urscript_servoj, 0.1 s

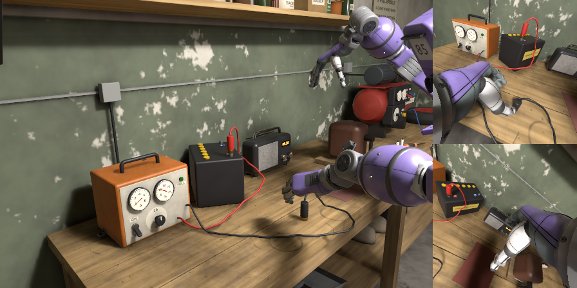R joints 161 7 -73 73 -95 106 -115, 507 50 397, 0 0 -100, 100 0 0, 96, tips 15 -12 123, 21 106 124, 4 106 125, -13 107 122. L joints 106 120 -79 143 65 -30 89, 403 333 111, 38 -56 -74, -83 -56 0, 60, tips 15 -9 125, 21 -85 125, 4 -84 126, -12 -85 122. Torso joints 303. Camera -70 1081 497, 73 -64 -26, -67 -74 -4
servoj([2.8162, 0.1246, -1.2811, 1.2657, -1.6607, 1.8471, -2.0117]) # right
rq_move(0) # right
set_thumb([0.015, -0.012, 0.123]) # right
set_index([0.021, 0.106, 0.124]) # right
set_middle([0.004, 0.106, 0.125]) # right
set_ring([-0.013, 0.107, 0.122]) # right
servoj([1.8519, 2.0912, -1.3799, 2.4878, 1.1348, -0.5183, 1.5578]) # left
rq_move(95) # left
set_thumb([0.015, -0.009, 0.125]) # left
set_index([0.021, -0.085, 0.125]) # left
set_middle([0.004, -0.084, 0.126]) # left
set_ring([-0.012, -0.085, 0.122]) # left
set_torso([0.303])

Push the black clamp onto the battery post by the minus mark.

servoj([1.8648, 2.0697, -1.4428, 2.4893, 1.0298, -0.5117, 1.6205]) # left
